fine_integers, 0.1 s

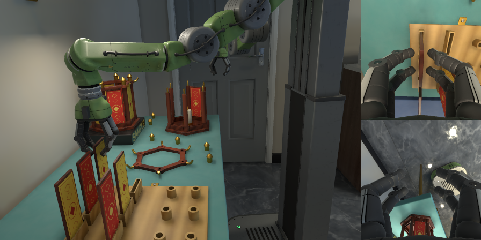R 152 -615 192, 0 0 -100, -90 43 0, 51, tips 18 -33 147, 18 33 147, -18 32 146, -18 -32 146. L 652 358 153, 0 0 -100, -99 13 0, 21, tips 18 18 147, 18 -18 146, -18 -18 147, -18 17 147. Base. Camera 422 1071 455, 0 -95 -31, -100 2 -6
15169,-61513,19167,-16721,26574,-47,5054,1835,-3337,14655,1842,3317,14654,-1842,3247,14642,-1842,-3241,14628,65178,35810,15319,-20692,23625,-61,2073,1843,1832,14700,1842,-1841,14632,-1842,-1789,14664,-1842,1749,14700,0,0,0

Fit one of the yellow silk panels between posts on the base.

15167,-61519,19164,-16721,26572,-43,5050,1835,-3390,14651,1842,3306,14656,-1842,3241,14633,-1842,-3280,14614,65216,35823,15329,-20685,23626,-63,1125,1843,1237,14700,1842,-1433,14632,-1842,-1275,14664,-1842,1154,14699,0,-1,0
